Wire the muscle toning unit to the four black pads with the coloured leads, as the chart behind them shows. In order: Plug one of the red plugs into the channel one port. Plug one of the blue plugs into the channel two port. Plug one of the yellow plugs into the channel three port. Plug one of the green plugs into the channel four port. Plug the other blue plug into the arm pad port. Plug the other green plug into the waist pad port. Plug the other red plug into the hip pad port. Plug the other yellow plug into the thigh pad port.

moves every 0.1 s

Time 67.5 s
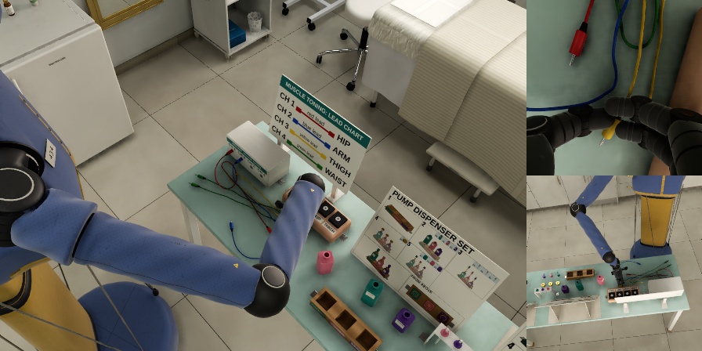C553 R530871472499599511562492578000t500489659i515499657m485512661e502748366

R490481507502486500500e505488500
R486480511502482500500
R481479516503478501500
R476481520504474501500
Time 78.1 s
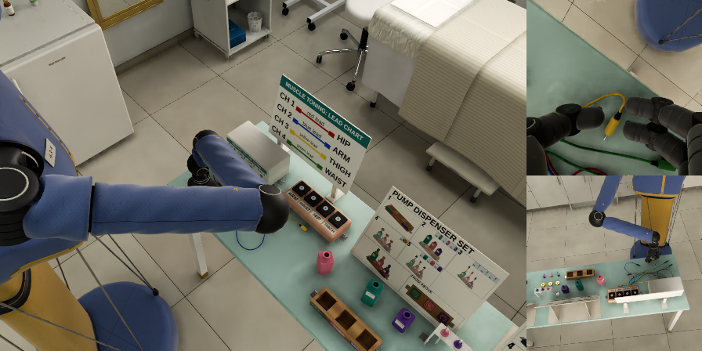C553 R449871499501600502403500525020t500478658i515521660m485521660e503742415

R497494499500506500500
R496490499500512500500
R495492500500515499500
R495497501500515499500
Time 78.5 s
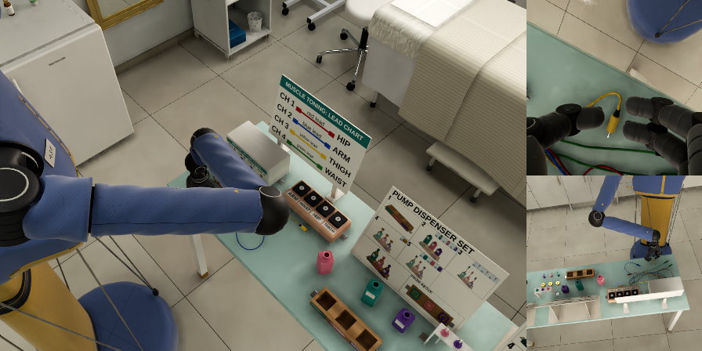C553 R448868499502600502409501542020t500478658i515521660m485521660e503742414

R497503503500512500500
R500507505500509500500
R500506504
hold
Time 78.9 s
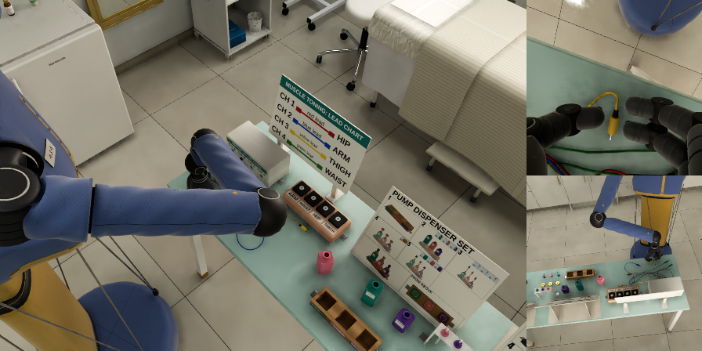C553 R448871500502600502414501551020t500478658i515521660m485521660e501745415

R499499501
hold
Rt500504500i500496500m500496500
R500501502t500504499i500497499m500497499
R500503503t500503500i500497500m500497500
R500504503t500503498i500497498m500497498
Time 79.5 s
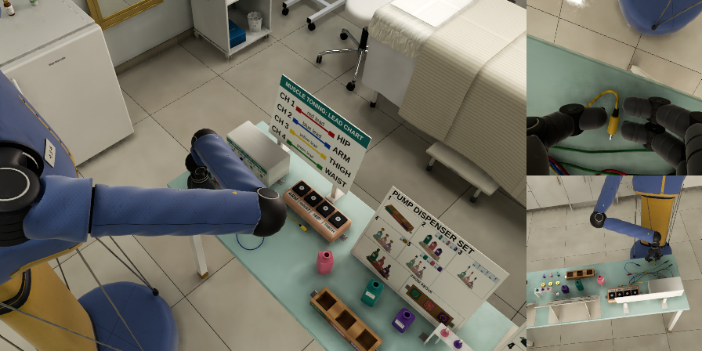C553 R449871501502600502414501551014t500481658i515518660m485518660e501746415

R500503503500499500500t500500501i500499500m500499500
R500503503t500502499i500497499m500497499
R500504503t500499501i500500501m500501501
R500504503m500501501
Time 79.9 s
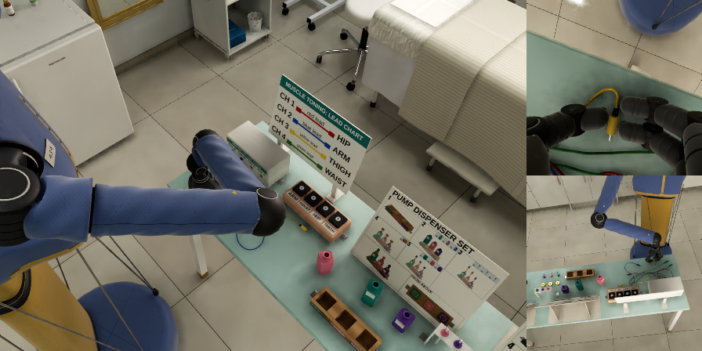C553 R449873502502600502414501550010t500483658i515516659m485516659e501747416

R501503503
R501503503i500501500
R500503503
R500503503
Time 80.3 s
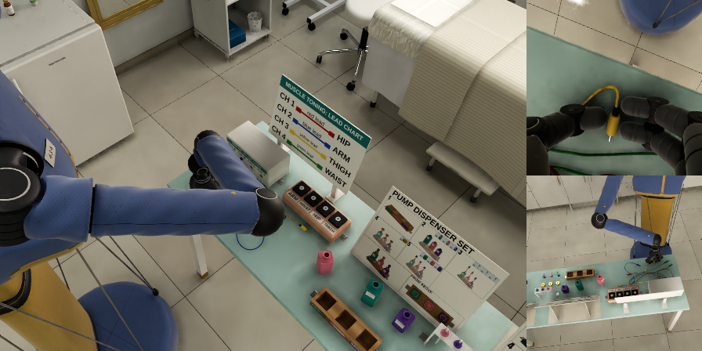C553 R450875503502600502414501550013t500482658i515517660m485517660e500748417

R500502502
Re501498499
hold
hold
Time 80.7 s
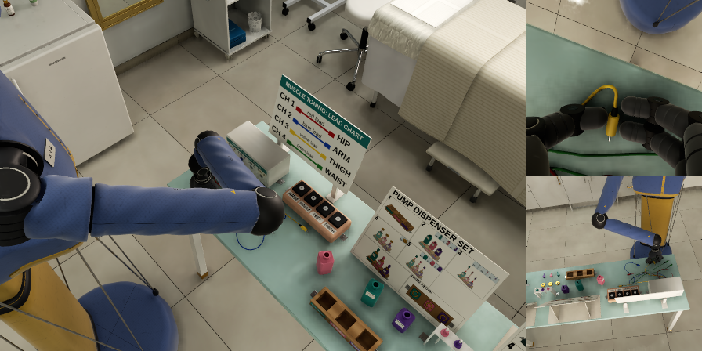C553 R450876504502600502414500550013t500482658i515517660m485517660e500748417

R498499500500500500500
hold
hold
hold
hold
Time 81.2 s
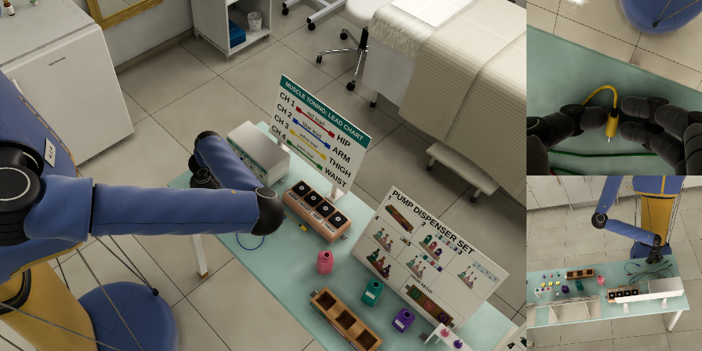C553 R450876504502600502414500550013t500482658i515517660m485517660e500748417

Rt500505500i500495500m500495500
R499500501500501500500
R500500501t500505500i500495500m500495500
R500500500t500499499i500500501m500499499
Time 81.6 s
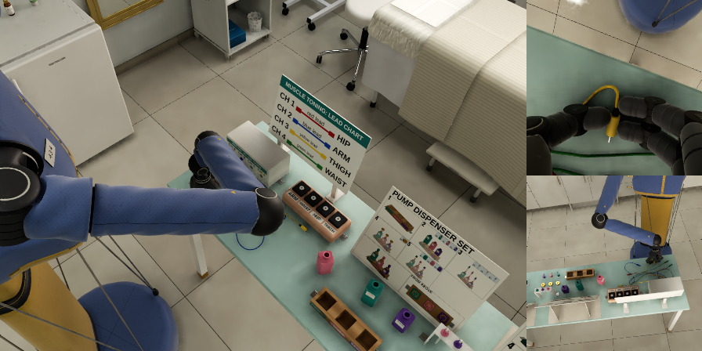C553 R450876504502600502414500551006t500485659i515513660m485514661e500748417

Rt500506496i500495497m500494496
Rt500513492i500489494m500488493
Rt500518489i500485492m500485492
Ri500486493
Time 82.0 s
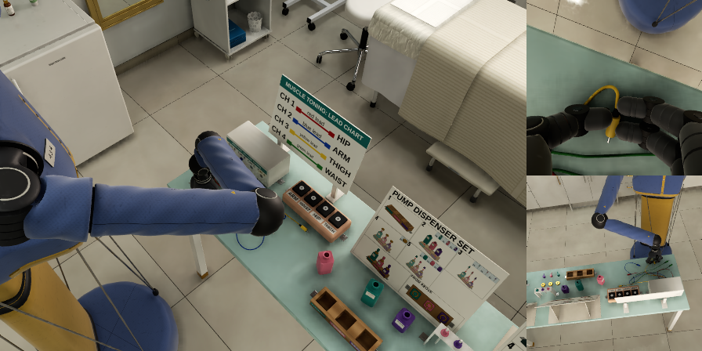C553 R450876504501600502414500551003t500487657i515512659m485512659e500748417

Rt500515491i500488494m500487493
Rt500511493i500490495m500489495
Rt500511494m500490495
R499500501
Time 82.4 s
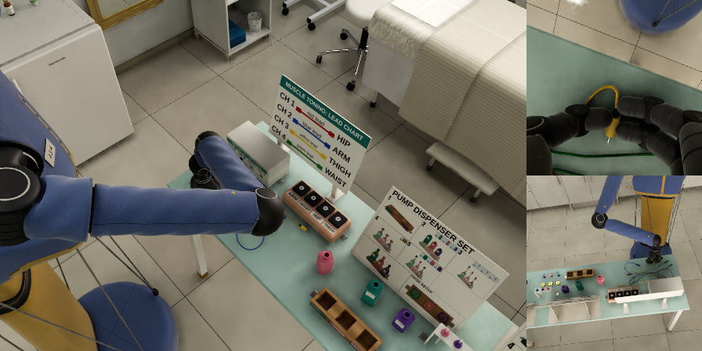C553 R450876504502600502414500551003t500487658i515512659m485512660e500748417

hold
R499495501t500512493m500489494
R499487501t500514491i500488494m500487493
R501478502501500501500t500513492m500488494
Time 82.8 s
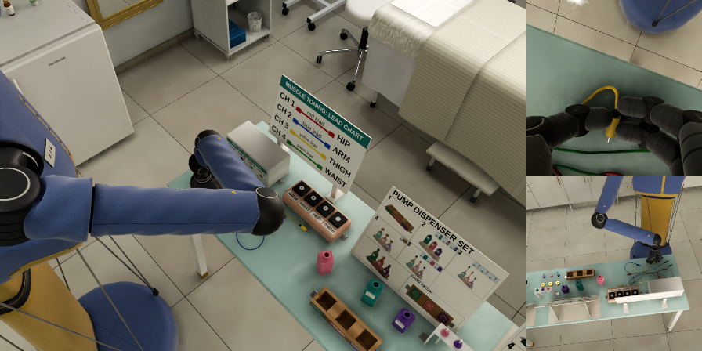C553 R450874504502600502414500551003t500487658i515512659m485512660e500747417

R503471504503501502500t500512493i500490495m500489495
R511471510505502504500i500489495m500489494
R520475519507502506500t500513493
R528484525508502508500m500488494e506493476
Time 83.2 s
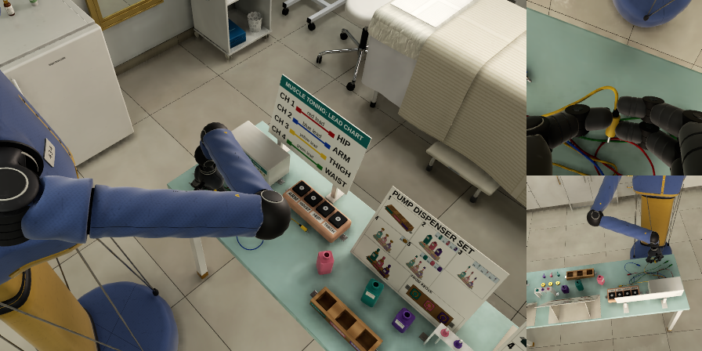C553 R455863508496600509415492553003t500487658i515512660m485512660e504741409

R531493529509502508500t500515491i500487493m500487493e503499480
R533501531509503508500t500516490i500486492m500485492e500506484
R532508531509503507500t500517489i500485492m500485491e497513490
R531511529508502506500e496513495
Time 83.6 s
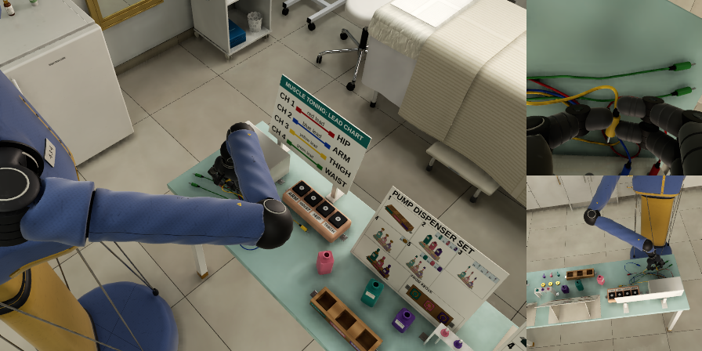C553 R469863522485597521419476554002t500487658i515512660m485512660e504743404

R528511526507502505500m500485491e496511500
R522508521505502504500
R517504516
R510500511t500515490i500487492m500486492
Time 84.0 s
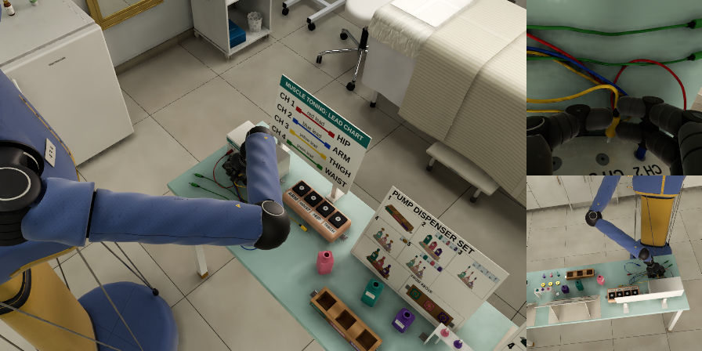C553 R479867531479594527422467554002t500487658i515512660m485512660e503746406

R504499506t500512493i500489494m500489494
hold
R499499500501500500500
hold
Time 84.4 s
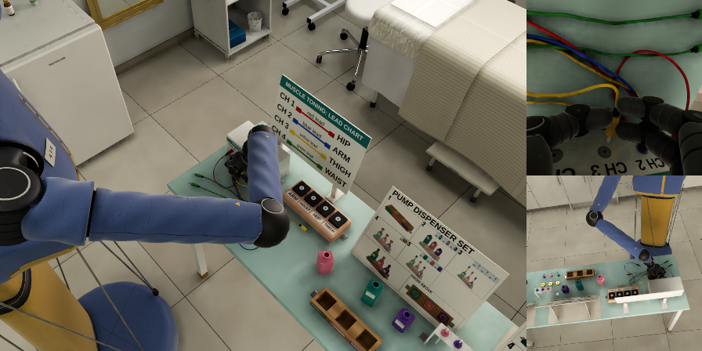C553 R480866532480594528422467554002t500487658i515512660m485512660e503746407

hold
hold
hold
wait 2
R501499502
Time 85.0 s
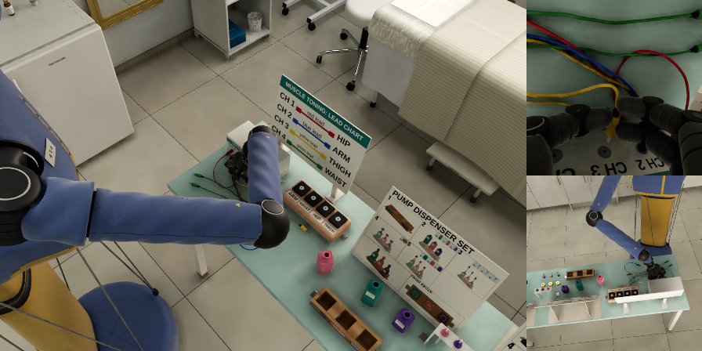C553 R480866532480594529422467553002t500487658i515512660m485512660e503746407

R503498503
R503498504500501499500
R502498503
R502498503
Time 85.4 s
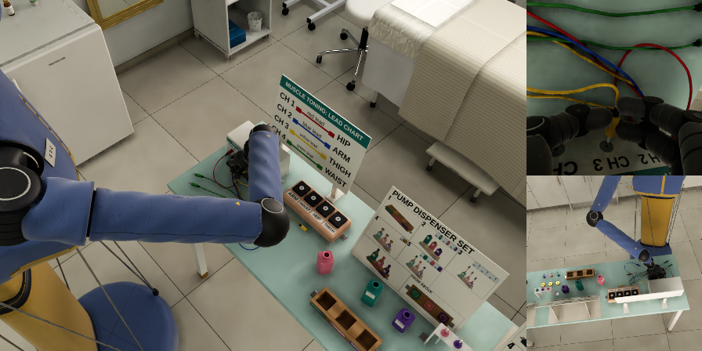C553 R482866534480594529423467554002t500487658i515512660m485512660e503746408

R503498504
R502499504
R502499503
R502499503
